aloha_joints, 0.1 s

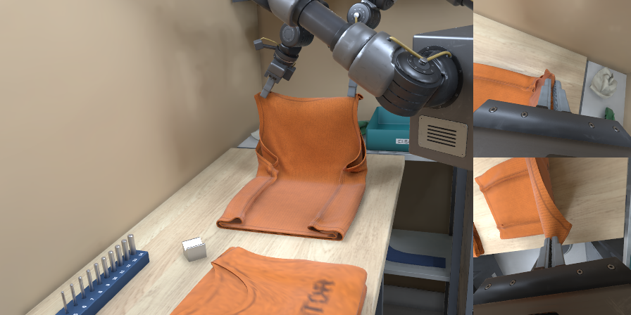R joints 124 0 -97 102 -64 27 -18, 428 66 1178, 3 19 -98, 61 -78 -13, 3. L joints 127 20 -120 103 -73 -4 29, 627 228 1180, 53 21 -82, 61 -77 19, 7. Torso joints 788. Base. Camera -584 1031 1470, 83 -47 -32, -51 -85 -8
[2.221, 0.351, -2.097, 1.793, -1.278, -0.064, 0.513, 0.06, 2.157, 0.003, -1.687, 1.784, -1.121, 0.464, -0.312, 0.02, 0.788, 0.000, 0.000, 0.000]

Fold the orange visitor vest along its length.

[2.213, 0.330, -2.090, 1.772, -1.273, -0.061, 0.502, 0.06, 2.155, 0.020, -1.687, 1.799, -1.124, 0.459, -0.302, 0.01, 0.788, 0.000, 0.000, 0.019]
